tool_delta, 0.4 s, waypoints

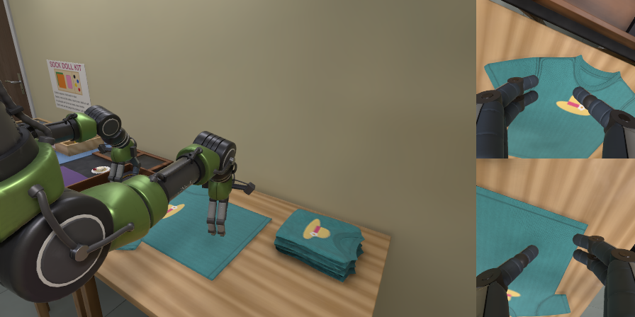R -32 435 614, 1 100 0, -16 0 -99, 46, tips 0 -32 146, 12 31 146, -12 31 146. L -343 435 814, 0 100 -1, 29 1 96, 46, tips 0 32 145, 12 -31 147, -12 -31 147. Base. Camera 557, 1 38 93, 100 -3 0

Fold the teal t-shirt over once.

R500500596500500500501t500500500i500500500m500500500 L500502603500500500501t500500500m500500500 B500500500
